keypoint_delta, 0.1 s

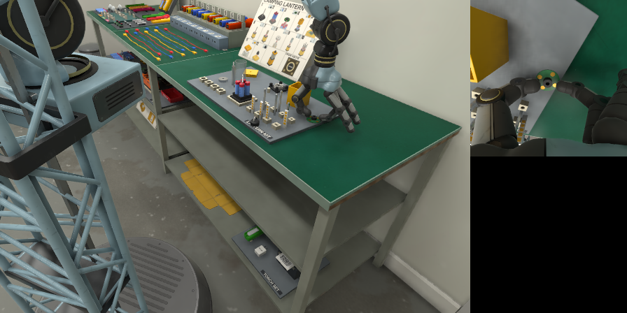R 270 467 848, 2 100 -1, 82 -3 -57, 27, tips 0 -27 158, 30 124 157, 0 24 160, -30 124 157. Camera 1288, 1 60 80, 100 -2 0

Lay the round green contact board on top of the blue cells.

R500500500507500495493500505t500505500i500500500m500495500r500500500
